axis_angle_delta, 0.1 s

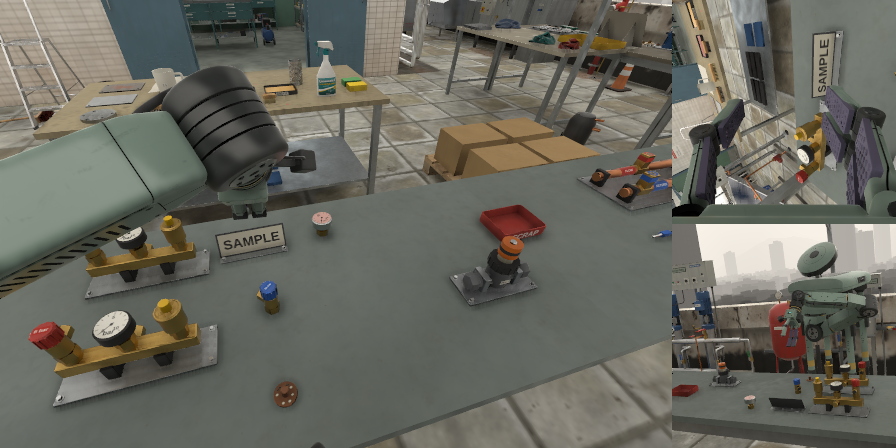R 653 74 285, 76 13 -64, -64 -2 -76, 75. Base. Head -7 40. Camera 240 -11 537, 76 -10 -65, -13 -99 0

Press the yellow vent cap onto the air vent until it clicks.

done
